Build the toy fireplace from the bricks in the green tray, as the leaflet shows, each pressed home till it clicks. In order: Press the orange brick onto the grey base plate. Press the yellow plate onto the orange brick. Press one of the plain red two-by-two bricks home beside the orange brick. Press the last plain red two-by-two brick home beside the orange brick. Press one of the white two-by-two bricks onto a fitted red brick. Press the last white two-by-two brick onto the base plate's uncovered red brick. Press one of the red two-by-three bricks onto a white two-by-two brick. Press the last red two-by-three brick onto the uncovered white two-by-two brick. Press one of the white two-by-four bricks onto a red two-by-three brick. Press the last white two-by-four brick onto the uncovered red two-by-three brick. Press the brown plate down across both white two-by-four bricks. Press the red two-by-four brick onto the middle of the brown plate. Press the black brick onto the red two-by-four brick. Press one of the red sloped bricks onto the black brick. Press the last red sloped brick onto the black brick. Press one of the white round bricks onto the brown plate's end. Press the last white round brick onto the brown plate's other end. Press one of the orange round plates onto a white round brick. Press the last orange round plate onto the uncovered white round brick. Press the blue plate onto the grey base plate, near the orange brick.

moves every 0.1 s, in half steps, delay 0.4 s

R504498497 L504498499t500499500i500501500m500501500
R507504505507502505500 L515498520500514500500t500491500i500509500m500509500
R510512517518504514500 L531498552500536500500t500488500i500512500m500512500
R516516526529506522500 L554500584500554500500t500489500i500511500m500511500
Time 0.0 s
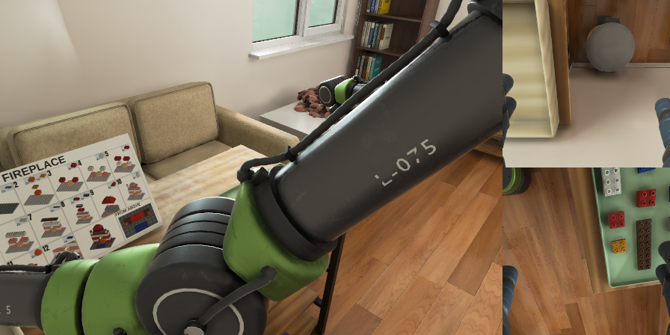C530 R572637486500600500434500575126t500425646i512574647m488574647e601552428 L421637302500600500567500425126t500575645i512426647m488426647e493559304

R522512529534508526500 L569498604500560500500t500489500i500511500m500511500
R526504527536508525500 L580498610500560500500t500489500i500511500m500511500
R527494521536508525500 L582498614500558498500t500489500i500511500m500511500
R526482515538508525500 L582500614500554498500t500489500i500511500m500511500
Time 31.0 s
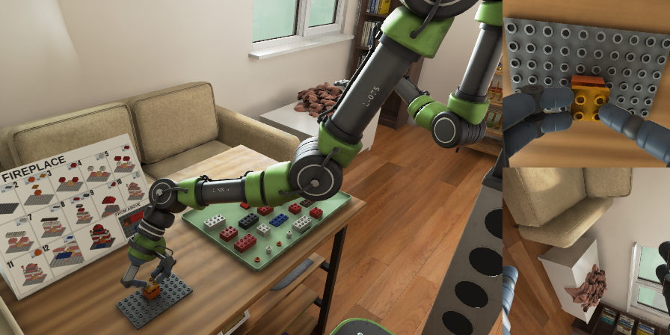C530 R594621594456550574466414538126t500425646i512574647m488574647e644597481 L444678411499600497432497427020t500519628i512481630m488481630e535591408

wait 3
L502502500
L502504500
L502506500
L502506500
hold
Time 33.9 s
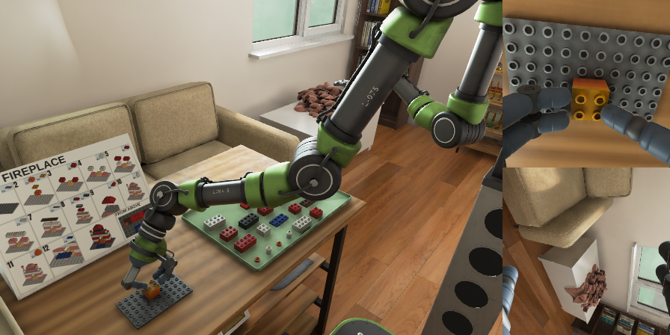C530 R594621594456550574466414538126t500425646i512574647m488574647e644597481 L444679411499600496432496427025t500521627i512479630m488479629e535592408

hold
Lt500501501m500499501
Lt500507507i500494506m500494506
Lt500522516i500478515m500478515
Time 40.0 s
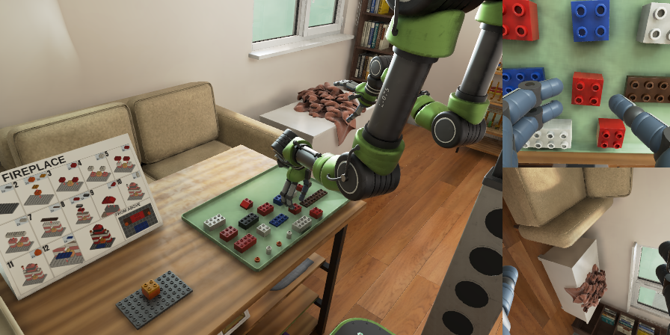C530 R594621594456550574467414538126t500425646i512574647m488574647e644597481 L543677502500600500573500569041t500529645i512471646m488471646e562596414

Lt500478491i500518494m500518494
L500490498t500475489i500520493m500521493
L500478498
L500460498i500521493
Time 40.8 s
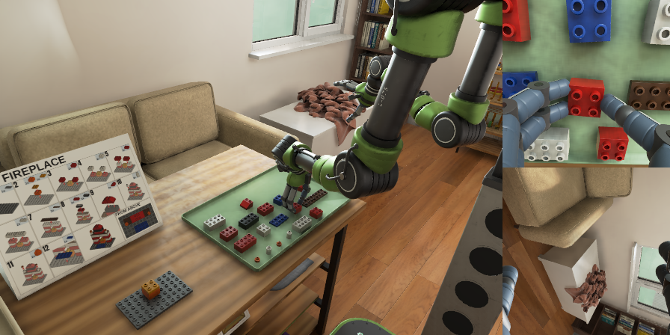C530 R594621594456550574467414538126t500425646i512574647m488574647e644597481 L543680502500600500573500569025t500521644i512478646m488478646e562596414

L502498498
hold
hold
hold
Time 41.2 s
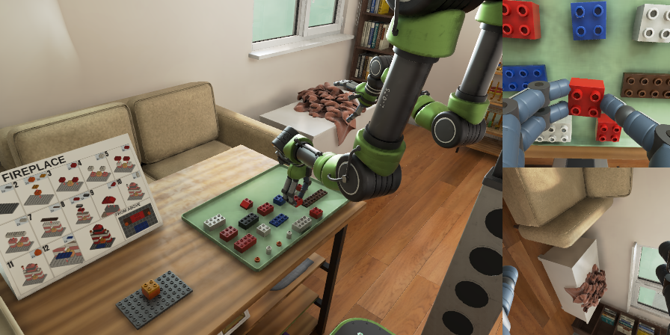C530 R594621594456550574467414538126t500425646i512574647m488574647e644597481 L543673502500600500573500569025t500521644i512478646m488478646e562597413

L477486477500494500500
L451476454500488500500
L424478430500472500500
L408486414500456500500
L396496405498446500500
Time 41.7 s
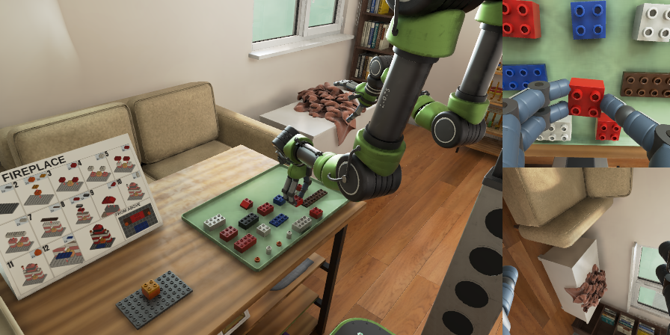C530 R594621594456550574467414538126t500425646i512574647m488574647e644597481 L543673502500600500573500569025t500521644i512478646m488478646e562597413

L394500401498442500500
L394502401496442503500
L394504401496440503500
L394504401496440503500
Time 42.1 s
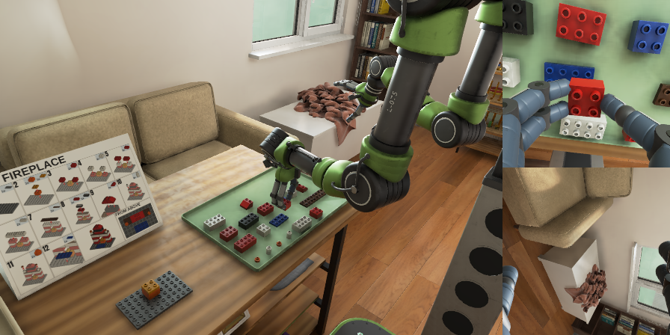C530 R594621594456550574467414538126t500425646i512574647m488574647e644597481 L530670490501600500559499581025t500521644i512478646m488478646e564597406

L392504402498440502500
L392502402498442502500
L392504402498440502500
L392502402496440503500
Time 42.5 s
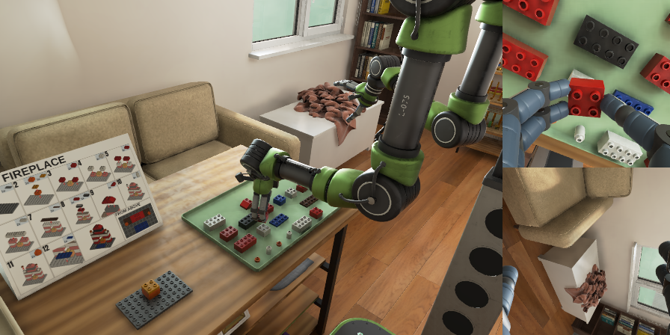C530 R594621594456550574467414538126t500425646i512574647m488574647e644597481 L512670474501600499528500596025t500521644i512478646m488478646e568597400

L394504401496440503500
L392502402496440503500
L392502402496442503500
L392502402496442501500
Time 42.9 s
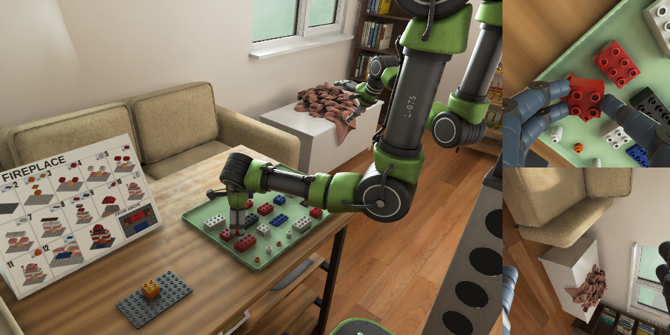C530 R594621594456550574467414538126t500425646i512574647m488574647e644597481 L493671457501600499493501600025t500521644i512478646m488478646e569597400

L392504402496440503500
L392508402496440503500
L396516405496444503500
L417528426498460502500
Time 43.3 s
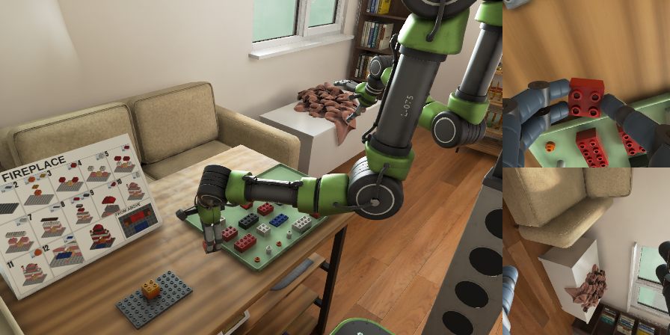C530 R594621594456550574466414538126t500425646i512574647m488574647e644597481 L475671441502600498460502591025t500521644i512478646m488478646e564597402

L445536449
L472530474
hold
hold
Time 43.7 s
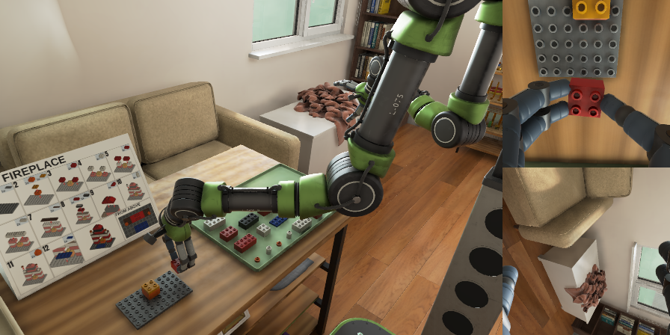C530 R594621594456550574466414538126t500425646i512574647m488574647e644597481 L457674424502600498431503573025t500521644i512478646m488478646e553596403

hold
L500498500498500500500
hold
L500498500
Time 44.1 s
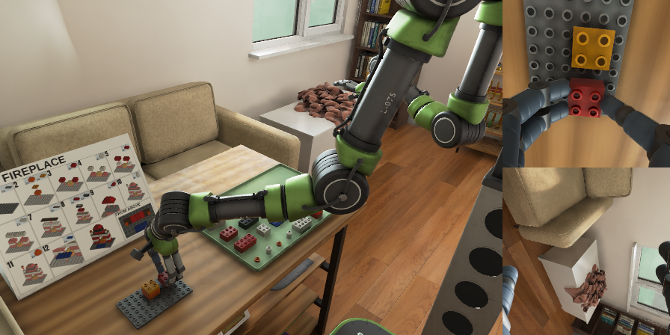C530 R594621594456550574466414538126t500425646i512574647m488574647e644597481 L452678419502600498427503569025t500521644i512478646m488478646e545595403

hold
L502500500
L502502502
L502504502
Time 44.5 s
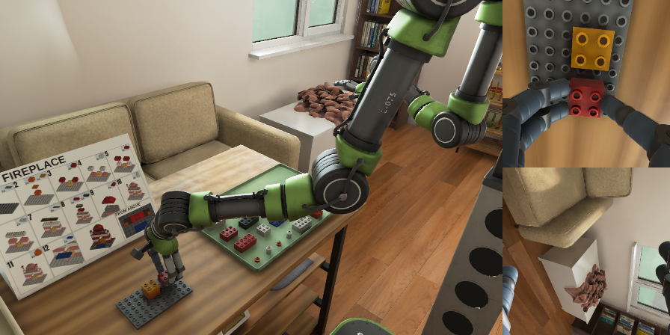C530 R594621594456550574466414538126t500425646i512574647m488574647e644597481 L452678419502600497427504569025t500521644i512478646m488478646e545595403

L502504500t500478491i500521492m500522492
L502506500
hold
L502506500
L502508498
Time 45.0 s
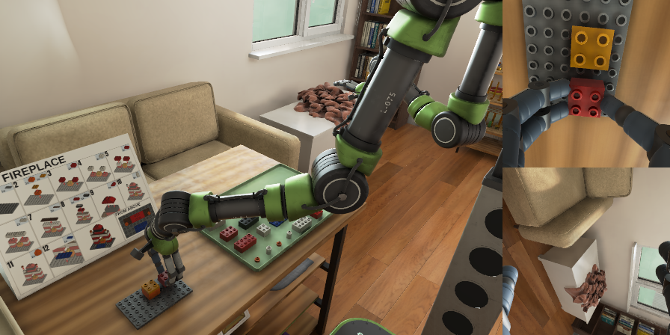C530 R594621594456550574466414538126t500425646i512574647m488574647e644597481 L452679420502600497427504569025t500521644i512478646m488478646e545595403

L502510498
L502514498
L504518499
L504520499
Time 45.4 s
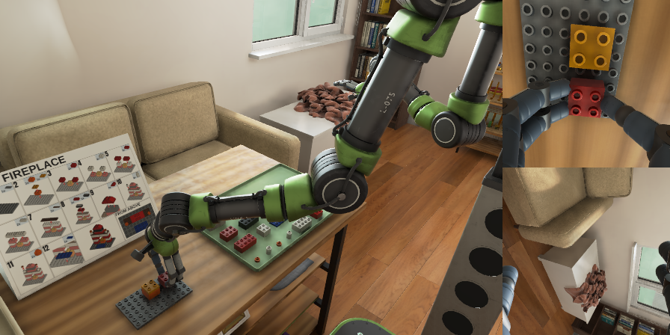C530 R594621594456550574466414538126t500425646i512574647m488574647e644597481 L452680420502600497427504569025t500521644i512478646m488478646e545595403

L504518499
hold
Lt500477490i500520493m500520493
hold
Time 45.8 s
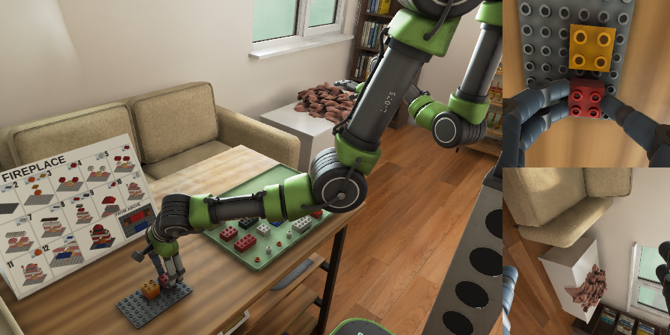C530 R594621594456550574467414538126t500425646i512574647m488574647e644597481 L452680420502600497427503569025t500521644i512478646m488479646e544594403

hold
L504508497t500488496i500511497m500511497
L504500497t500501500i500501500m500501500
Lt500502500i500499500m500499500
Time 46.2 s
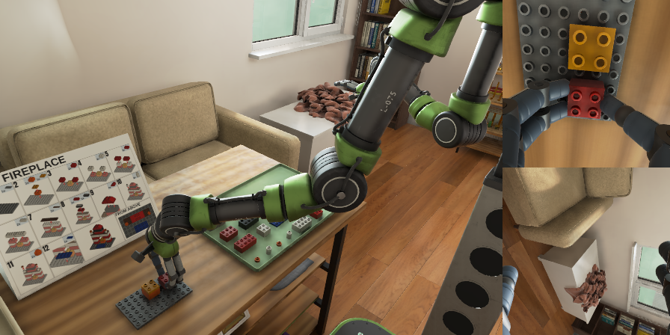C530 R595621594456550574467414538126t500425646i512574647m488574647e644597481 L452681420501600497427503569025t500520644i512478646m488478646e544594403

L502498498t500502500i500498500m500498500
L502486500t500503500i500497500m500497500
L506472501t500501500i500499500m500499500
L526462517500504500500t500505501i500496500m500496500
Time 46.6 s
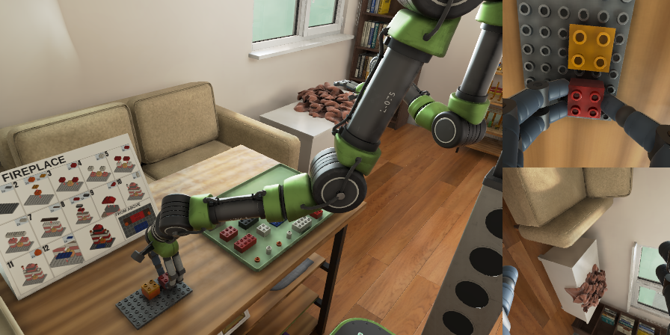C530 R594621594456550574467414538126t500425646i512574647m488574647e644597481 L452681420502600497427504569028t500522644i512477646m488477646e544595403

L553460535500510500500t500505501m500496500
L582470555502524500500t500505501
L600480569502538500500i500498500
L611488578502548500500
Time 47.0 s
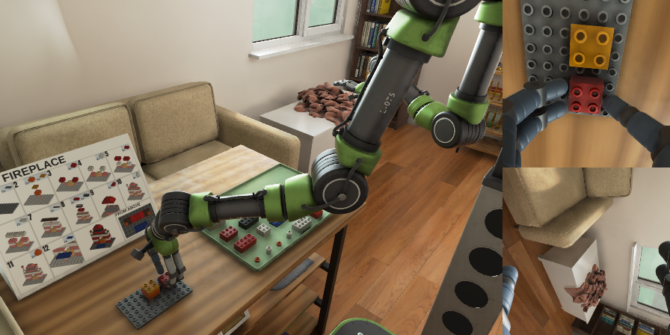C530 R594621594456550574466414538126t500425646i512574647m488574647e644597481 L452678420502600497427504569033t500524644i512475646m488475646e545595403

L616492581502552498500
L616496581502552498500t500501500
L616498579502552498500
L616498579502552500500
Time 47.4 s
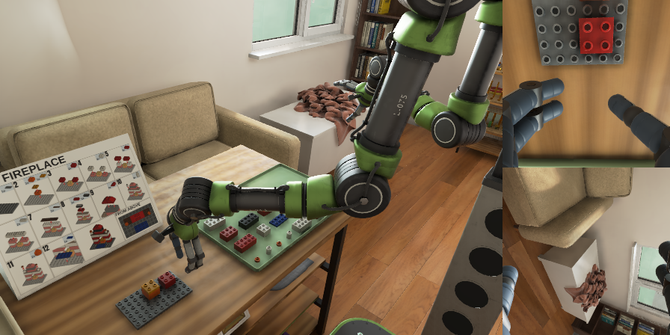C530 R594621594456550574466414538126t500425646i512574647m488574647e644597481 L463674428501600497436503577041t500529645i512471646m488471646e557597403

L616496579502552498500
L616496581502552498500
L616496581504552497500
L616496581504554497500
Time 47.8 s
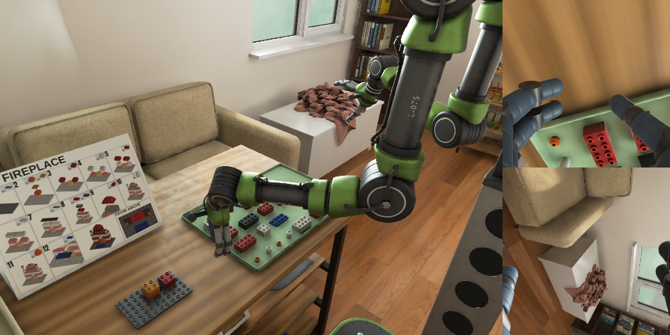C530 R594621594456550574466414538126t500425646i512574647m488574647e644597481 L485673444501600496466504594043t500530645i512471646m488471646e569597400

L616496579504552497500
L616496581504552497500
L616498581504552497500
L616498581504552497500
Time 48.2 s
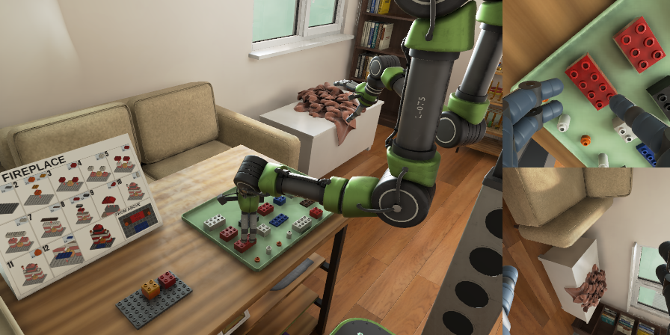C530 R594621594456550574467414538126t500425646i512574647m488574647e644597481 L505672458500600497496503600043t500530645i512471646m488471646e575597396

L616496581504552497500
L616496581502552498500
L616496581502554498500
L616498581504552497500
